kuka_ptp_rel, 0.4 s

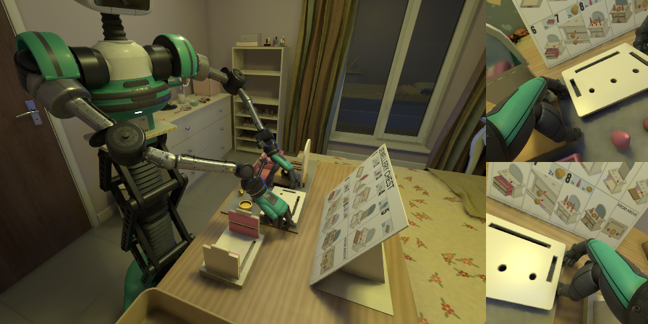R joints 53 -8 -76 42 25 -44 62, 548 139 31, -5 19 -98, 99 11 -3, 40, tips 14 19 124, 24 74 125, 6 74 125, -10 40 66, -22 39 60. L joints 27 70 -64 96 28 -25 80, 450 337 28, 8 -29 -95, -96 -27 1, 68, tips 14 -5 124, 23 -88 125, 6 -88 125, -10 -40 66, -22 -39 59. Torso joints 397. Base. Camera 840 -407 575, -55 69 -46, 78 62 -1

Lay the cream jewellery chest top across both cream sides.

R: PTP_REL {A1 1.68, A2 -2.07, A3 -4.37, A4 -3.32, A5 2.95, A6 1.72, A7 1.96}
R: GRIP(40.0)
L: PTP_REL {A1 -0.25, A2 -0.87, A3 0.27, A4 -0.52, A5 -0.83, A6 0.07, A7 0.61}
L: GRIP(67.9)
SET_torso({t1 1.4})
